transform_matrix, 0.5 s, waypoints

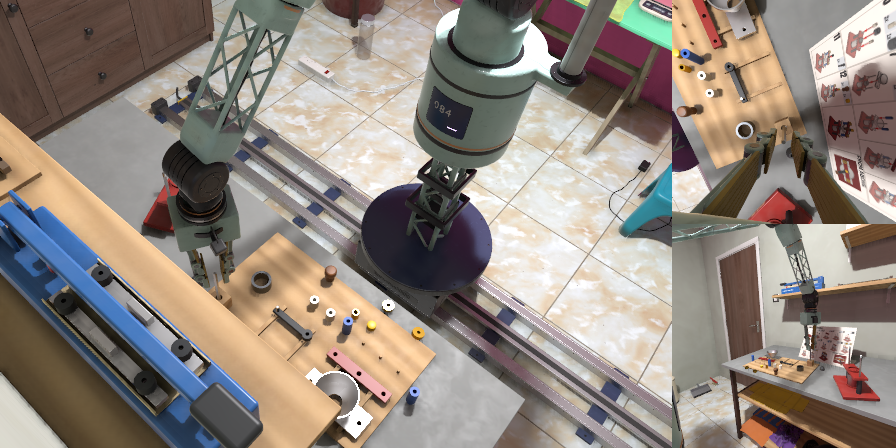R 890 -95 150, 0 0 -100, 87 -50 0, 30. Camera 1284 482 1262, -49 -34 -80, -65 76 7
matrix: 0.501 0.866 -0.002 0.890 0.866 -0.501 -0.002 -0.095 -0.003 -0.001 -1.000 0.150; gripper: 0.030

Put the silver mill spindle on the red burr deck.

matrix: 0.501 0.866 -0.003 0.890 0.866 -0.501 -0.002 -0.095 -0.004 -0.001 -1.000 0.150; gripper: 0.000
